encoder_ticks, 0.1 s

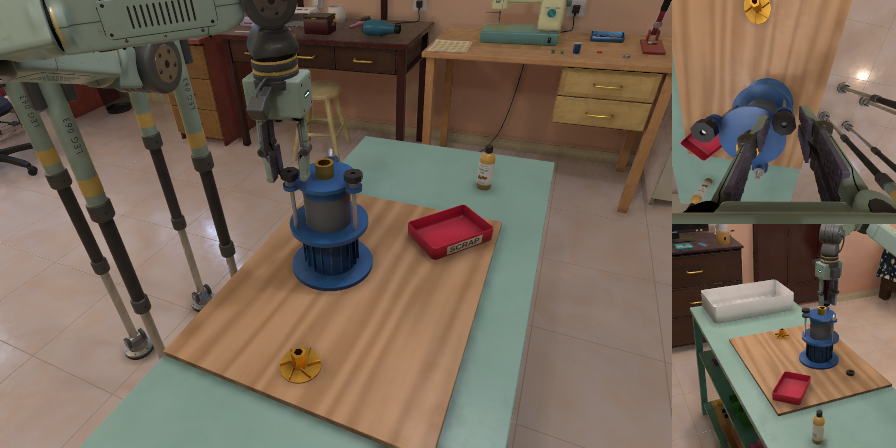R joints 65 109 -77 122 -67 90 124, 611 -1 232, 0 0 -100, -90 -43 0, 37. Torso joints 571. Base. Camera 1096 -421 572, -56 59 -58, 76 65 -6
2792,3285,1170,3439,1281,3076,3456,37,571,0,0,2048

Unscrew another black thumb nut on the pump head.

2800,3317,1154,3440,1299,3046,3767,37,572,0,0,2048
